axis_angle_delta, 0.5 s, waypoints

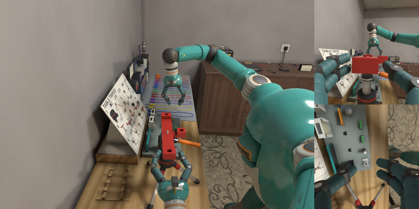R 431 -293 262, -14 1 -99, -99 7 14, 34, tips 0 -27 145, 12 25 146, -12 25 147. L 446 127 278, 12 -94 33, -99 -14 -2, 56, tips 0 37 145, 12 -36 146, -12 -36 146. Base. Camera 453 655 747, 6 -88 -47, -100 -8 1

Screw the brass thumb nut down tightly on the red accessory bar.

right position: 0.7 -8.2 -5.1; rotation: 0.09 -0.13 0.99 32.4; gripper: 3.5; thumb: 0.0 0.0 0.0; index: 0.0 0.0 0.0; middle: 0.0 0.0 0.0
left position: 0.0 0.0 0.0; gripper: 5.6; thumb: 0.0 0.0 0.0; index: 0.0 0.0 0.0; middle: 0.0 0.0 0.0
base: 0.0 0.0 0.0
